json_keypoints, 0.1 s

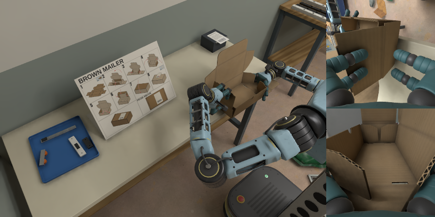R 429 -92 827, 2 100 -8, 100 -2 0, 112, tips 19 -92 115, 19 87 118, -19 92 115, -19 -89 118. L 413 148 902, 0 -73 -69, 0 69 -73, 36, tips 19 26 111, 19 -26 111, -19 -30 114, -19 26 111. Base. Camera -35 801 1720, 53 -38 -75, -60 -80 -2
{"right": {"points": [426.6, -211.3, 835.8, 363.2, -90.4, 826.6, 494.9, -93.1, 826.6], "thumb": [18.5, -92.2, 114.9], "index": [18.6, 87.4, 118.4], "middle": [-18.6, 92.1, 115.0], "ring": [-18.6, -88.5, 117.8]}, "left": {"points": [412.8, 235.3, 984.2, 412.6, 167.2, 881.5, 412.8, 128.8, 922.2], "thumb": [18.6, 26.4, 110.8], "index": [18.6, -25.8, 110.8], "middle": [-18.6, -29.7, 113.6], "ring": [-18.6, 25.7, 110.8]}, "base": [0.0, 0.0, 0.000]}

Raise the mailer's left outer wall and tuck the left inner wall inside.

{"right": {"points": [426.8, -210.4, 832.4, 362.9, -89.7, 824.1, 494.6, -91.8, 824.3], "thumb": [18.5, -90.2, 116.2], "index": [18.6, 80.9, 123.0], "middle": [-18.6, 92.3, 114.7], "ring": [-18.6, -86.6, 119.9]}, "left": {"points": [425.0, 189.9, 993.0, 425.1, 135.4, 882.4, 425.2, 91.8, 918.4], "thumb": [18.6, 27.0, 111.0], "index": [18.6, -26.3, 111.0], "middle": [-18.6, -40.1, 112.0], "ring": [-18.6, 26.2, 111.0]}, "base": [0.1, 0.0, 0.000]}
